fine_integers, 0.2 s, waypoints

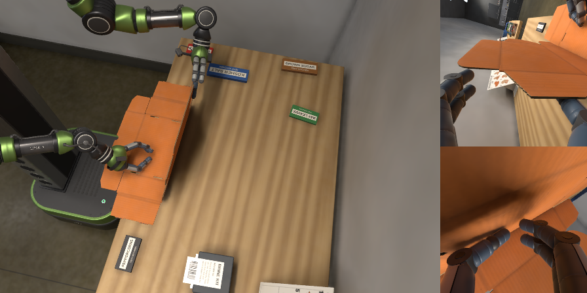R 449 -54 22, 71 48 -51, -23 85 48, 12, tips 0 -13 144, 12 16 147, -12 16 147. L 587 148 216, 11 -98 -13, -18 11 -98, 106, tips 0 62 145, 12 -61 147, -12 -60 147. Base. Camera 783 -508 1200, -7 42 -91, 98 21 2
44857,-5447,2155,-64,21845,6920,1239,0,-1343,14430,1151,1606,14688,-1152,1605,14688,58710,14775,21624,3332,-23147,20415,10554,0,6210,14538,1152,-6084,14688,-1151,-6025,14696,0,0,0

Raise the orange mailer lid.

44653,-5434,1411,-15,21986,6974,2199,0,-2343,14730,1152,1617,14696,-1151,1616,14696,53611,14727,21624,3585,-22616,19995,10479,0,6143,14538,1152,-6120,14681,-1151,-6033,14688,26,2,2
